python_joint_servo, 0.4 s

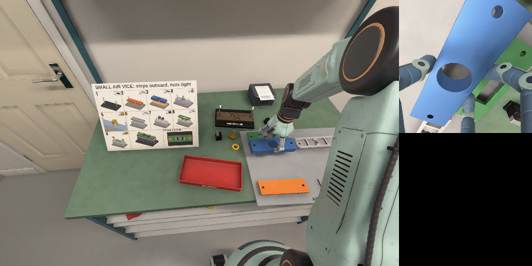R joints 18 31 108 3 37 -19, 453 -144 78, 0 0 -100, 100 -1 0, 57, tips 0 -48 147, 24 19 144, -24 19 145. Torso joints 315. Base. Head -5 52. Camera 44 203 700, 61 -5 -79, -9 -100 0
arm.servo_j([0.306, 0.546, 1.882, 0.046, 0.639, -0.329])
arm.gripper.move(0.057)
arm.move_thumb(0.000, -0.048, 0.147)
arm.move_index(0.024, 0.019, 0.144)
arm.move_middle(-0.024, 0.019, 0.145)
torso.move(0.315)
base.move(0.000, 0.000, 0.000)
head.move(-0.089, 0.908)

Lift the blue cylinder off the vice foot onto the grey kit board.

arm.servo_j([0.330, 0.605, 1.936, 0.048, 0.533, -0.365])
arm.gripper.move(0.042)
arm.move_thumb(0.000, -0.029, 0.143)
arm.move_index(0.018, 0.007, 0.141)
arm.move_middle(-0.019, 0.007, 0.142)
